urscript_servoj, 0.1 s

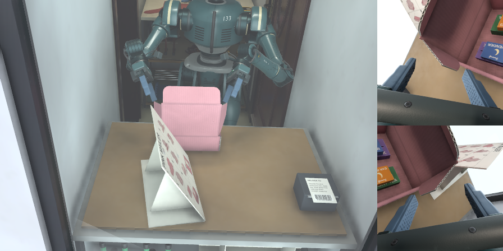R joints 57 21 -15 81 49 -80 -75, 676 -201 1028, 68 43 -60, 70 -12 70, 80. L joints 60 22 -39 97 34 -80 -34, 632 98 1026, 76 -25 -59, -65 -30 -70, 80. Torso joints 333. Base. Camera 1918 48 1769, -82 -7 -57, -11 99 4
servoj([0.9934, 0.3731, -0.2642, 1.4067, 0.8466, -1.3973, -1.3147]) # right
rq_move(69) # right
servoj([1.0485, 0.3879, -0.6881, 1.7007, 0.5880, -1.3991, -0.5884]) # left
rq_move(69) # left
set_torso([0.333])
set_base([0.000, 0.000, 0.0000])

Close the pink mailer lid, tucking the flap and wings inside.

servoj([1.0583, 0.3941, -0.3144, 1.3451, 0.8938, -1.4419, -1.4802]) # right
servoj([1.1124, 0.4078, -0.7192, 1.6554, 0.6856, -1.4229, -0.7640]) # left
